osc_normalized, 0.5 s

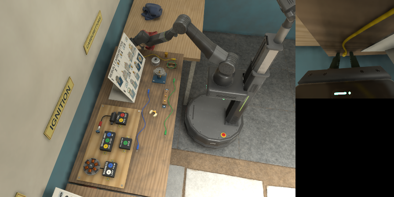R 878 -130 15, 76 18 -63, -23 97 0, 30. Base. Camera 400 1185 1420, 12 -53 -84, -98 -17 -3

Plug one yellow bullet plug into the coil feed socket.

[0.002, -0.001, -0.002, 0.001, -0.004, 0.000, 0.92, 0.000, 0.000, 0.000]
